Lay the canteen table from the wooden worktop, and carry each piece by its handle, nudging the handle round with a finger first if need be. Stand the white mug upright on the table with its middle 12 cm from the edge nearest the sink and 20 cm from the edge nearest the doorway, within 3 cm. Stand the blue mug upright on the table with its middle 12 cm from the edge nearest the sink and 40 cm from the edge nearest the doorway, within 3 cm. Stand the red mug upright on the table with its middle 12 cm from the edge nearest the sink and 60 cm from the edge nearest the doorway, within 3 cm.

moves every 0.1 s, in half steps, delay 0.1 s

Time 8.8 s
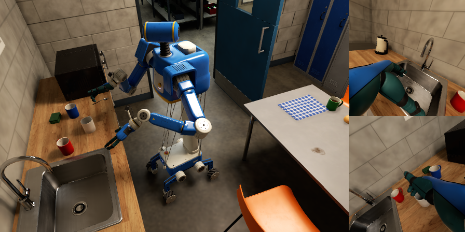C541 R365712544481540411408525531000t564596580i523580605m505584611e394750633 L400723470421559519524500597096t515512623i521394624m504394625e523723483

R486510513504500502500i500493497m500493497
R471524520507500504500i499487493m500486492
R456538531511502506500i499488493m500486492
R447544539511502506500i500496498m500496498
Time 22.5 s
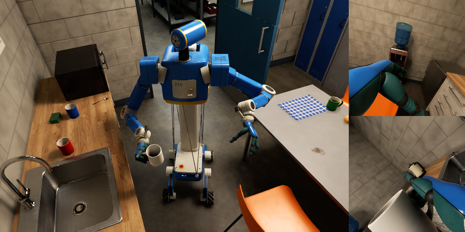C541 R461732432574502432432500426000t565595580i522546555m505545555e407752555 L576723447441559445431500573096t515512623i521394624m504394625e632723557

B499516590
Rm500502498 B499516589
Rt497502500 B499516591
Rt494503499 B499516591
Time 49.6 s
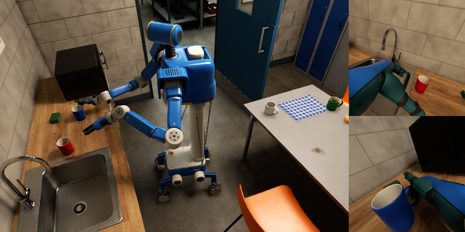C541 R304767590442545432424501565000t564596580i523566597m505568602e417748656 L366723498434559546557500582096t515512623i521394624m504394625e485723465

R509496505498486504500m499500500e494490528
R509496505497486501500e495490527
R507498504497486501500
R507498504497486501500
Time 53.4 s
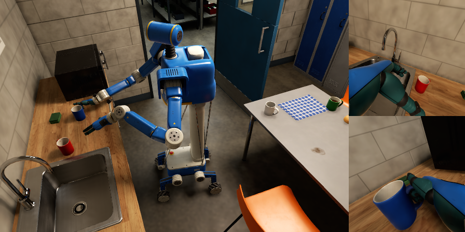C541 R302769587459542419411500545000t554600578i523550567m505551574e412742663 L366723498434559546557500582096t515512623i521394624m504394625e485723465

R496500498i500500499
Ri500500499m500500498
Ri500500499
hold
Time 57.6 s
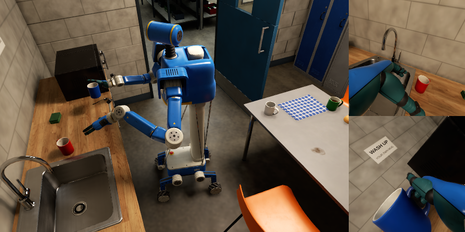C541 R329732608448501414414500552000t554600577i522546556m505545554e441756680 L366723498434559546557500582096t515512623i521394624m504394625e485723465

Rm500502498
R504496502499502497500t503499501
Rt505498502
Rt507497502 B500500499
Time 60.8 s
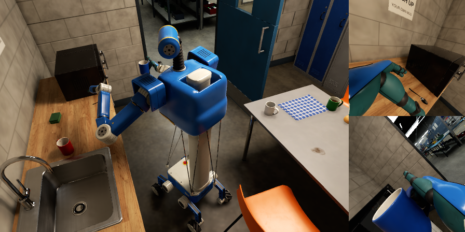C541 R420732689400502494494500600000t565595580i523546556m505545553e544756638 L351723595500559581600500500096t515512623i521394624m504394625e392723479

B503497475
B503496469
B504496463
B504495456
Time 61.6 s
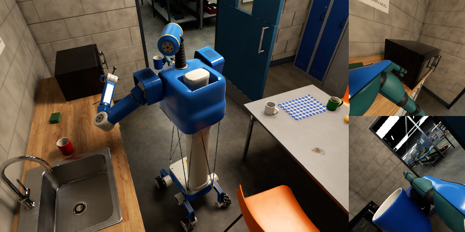C541 R453732708401502515515500599000t565595580i523546556m505545553e563756632 L366723631517559579598500479096t515512623i521394624m504394625e382723509

B506492431
B506492427
B507491424
B508491421
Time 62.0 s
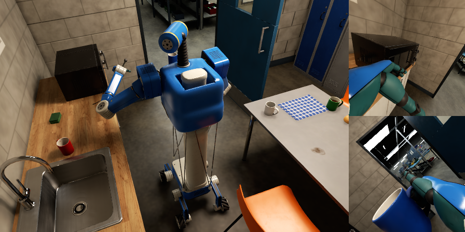C541 R487732719406502534534500594000t565595580i523546556m505545553e580756624 L387723661532559574592500460096t515512623i521394624m504394625e378723538

B508491419
B508490415
B508489413
B508489412
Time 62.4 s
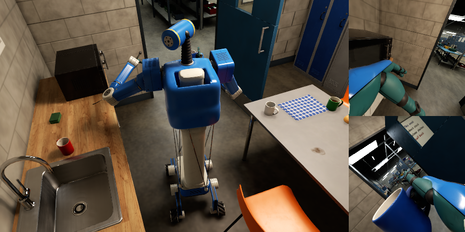C541 R529732723417502555555500583000t565595580i523546556m505545553e598756609 L418723691549559564580500440096t515512623i521394624m504394625e381723573

B507490412
B508490411
R500494496 B508490411
B508490412
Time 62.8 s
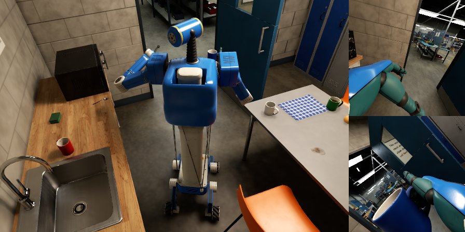C541 R576732717434502575575500566000t565595580i523546556m505545553e612756588 L460723713564559550562500421096t515512623i521394624m504394625e394723609

B508490413
B508490415
B507490417
B507490419
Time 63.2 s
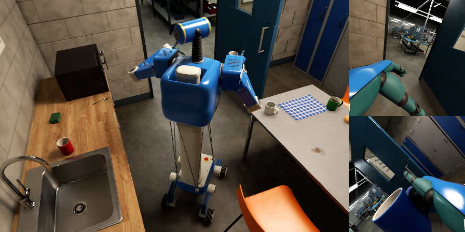C541 R618732699455502589589500545000t565595580i523546556m505545553e621756566 L505723725574559532540500408096t515512623i521394624m504394625e415723640

B507491422
B507491426
B507492430
B506492434
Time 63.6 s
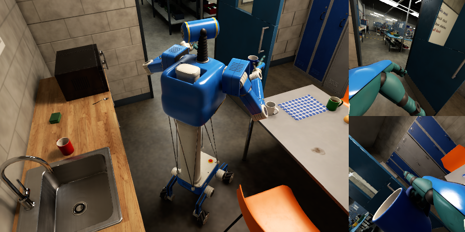C541 R652732673476502597597500524000t565595580i523546556m505545553e624756543 L548723725579559514518500402096t515512623i521394624m504394625e440723663

B506493437
B505494443
B505494448
B504494453
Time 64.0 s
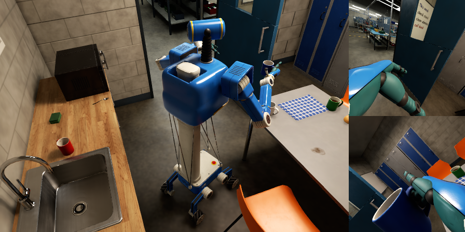C541 R673732649494502600600500506000t565595580i523546556m505545553e623756526 L580723718581559500500500400096t515512623i521394624m504394625e463723677

B504495459
B503497465
B503497471
B502497477
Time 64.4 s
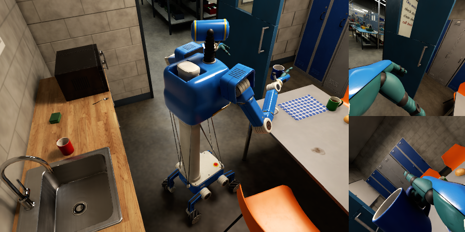C541 R685732630507501600600500493000t565595580i523546556m505545553e620756514 L602723710580559490488500401096t515512623i521394624m504394625e480723684

B502498484
B501499491
hold
hold
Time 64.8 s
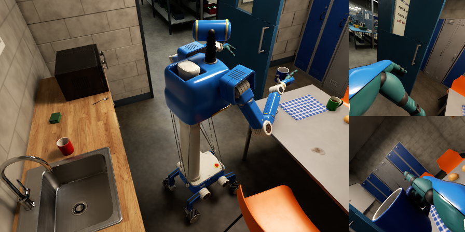C541 R690732621512501599599500488000t565595580i523546556m505545553e618756509 L610723706579559486483500402096t515512623i521394624m504394625e488723686

hold
hold
hold
hold
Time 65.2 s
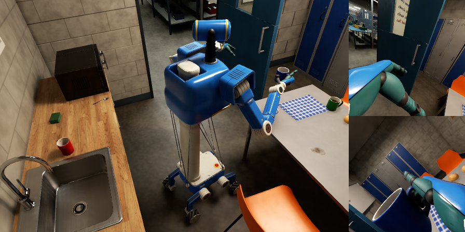C541 R690732621512502599599500488000t565595580i523546556m505545553e618756509 L610723706580559486482500402096t515512623i521394624m504394625e488723686

R502510480500502500500
R504526463497502501500
R507542445497504501500
R510548435497506501500
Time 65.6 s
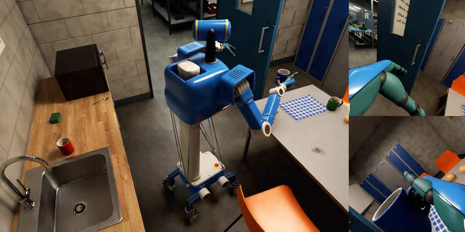C541 R690735618513503599599500487000t565595580i523546556m505545553e617756507 L610723706580559486483500402096t515512623i521394624m504394625e488723686

R514560424496508500500
R516566417496506500500
R516570413496506500500
R516572413496508500500
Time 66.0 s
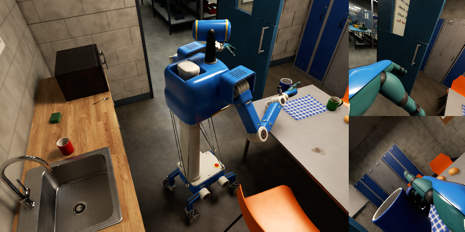C541 R693748603517505598599500483000t565595580i523546556m505545553e609758499 L610723706580559486482500402096t515512623i521394624m504394625e488723686

R515570415496508500500
R515570415496508500500
R516572413496508500500
R516574417495508502500
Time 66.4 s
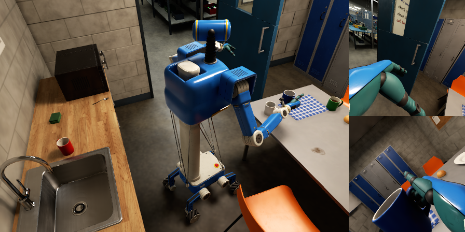C541 R697762587522508597598498478000t565595580i523546556m505545553e601758492 L610723706580559486483500402096t515512623i521394624m504394625e488723686

R514578424495508502500
R512584432496506500500
R506594451497504501500
R502600471497504501500e484524546
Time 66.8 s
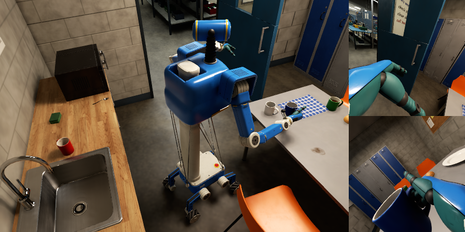C541 R700777574526511596597498474000t565595580i523546556m505545553e595759490 L610723706580559486483500402096t515512623i521394624m504394625e488723686

R498598492e490526560
R495590504e500522562
R495572509
R496558507
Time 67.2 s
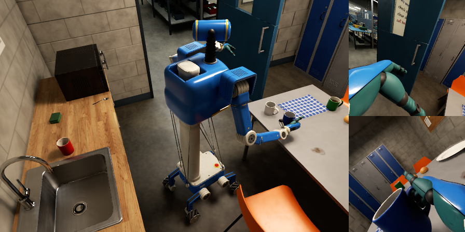C541 R700796570527512595596498473000t565595580i523546556m505545553e593763500 L610723706579559486483500402096t515512623i521394624m504394625e488723686

R495544504
R496534503
R498528499
R499522497
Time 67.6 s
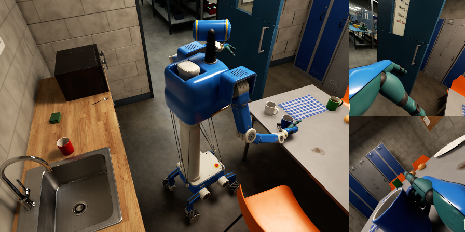C541 R699807572528512595596498472000t565595580i523546556m505545553e595765507 L610723706580559486483500402096t515512623i521394624m504394625e488723686

R499512497
R498504499
hold
hold
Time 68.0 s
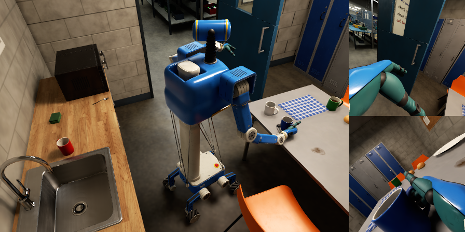C541 R699810572528512595596498472000t565595580i523546556m505545553e597765509 L610723706580559486483500402096t515512623i521394624m504394625e488723686

hold
R496498498i500501500m500501500
R495498497i499500515m500500519
R493498496i499512534m500514542
R494498494i500520537m500524544
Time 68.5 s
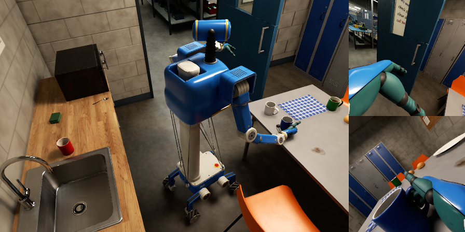C541 R699810572528512595596498472000t565596580i522545564m505543563e596765509 L610723706580559486483500402096t515512623i521394624m504394625e488723686

R494498494i500525528m500522526
R494500494i500513510m500512510
R494498494m500506504
R494498494
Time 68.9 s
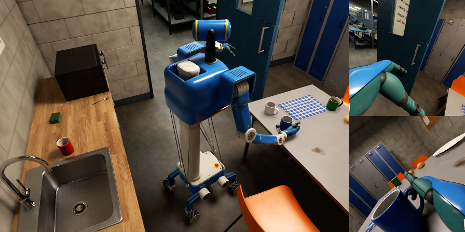C541 R698810571528512595596498472000t565596580i522567598m505565600e595765508 L610723706580559486483500402096t515512623i521394624m504394625e488723686

R494498494
R494498494
R494498494
R494498494
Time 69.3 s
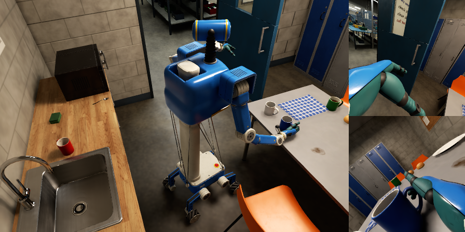C541 R697810570528512595596498472000t565596580i522567597m505569602e594765508 L610723706580559486483500402096t515512623i521394624m504394625e488723686

R494498494
R494498494
hold
R496498498
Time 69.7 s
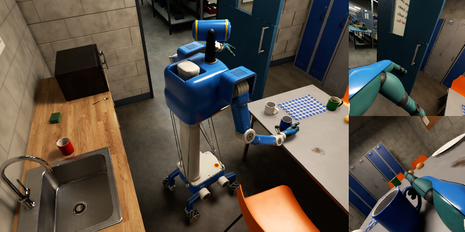C541 R696810569528512595596498472000t565596580i522567597m505569602e593765507 L610723706580559486483500402096t515512623i521394624m504394625e488723686

hold
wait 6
R502498496
R517496493
R533494486
